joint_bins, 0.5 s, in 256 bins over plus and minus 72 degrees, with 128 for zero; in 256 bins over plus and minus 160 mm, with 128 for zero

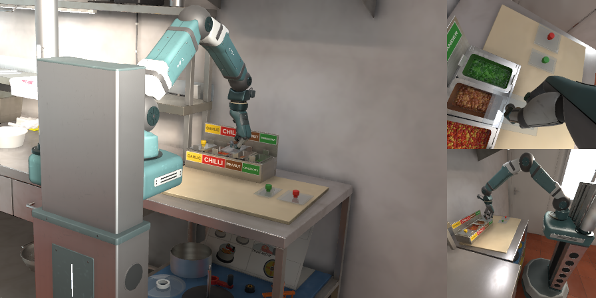R joints -2 44 84 52 114, 653 44 939, 23 56 -80, -30 -74 -60, 0, tips 37 50 117, 21 42 64, 5 43 113. Torso joints 656. Base. Camera -958 -843 1395, 84 48 -25, 51 -86 5

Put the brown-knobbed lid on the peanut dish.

127 129 125 129 130 0 128 128 128 128 128 128 128 128 128 128 128 128 128
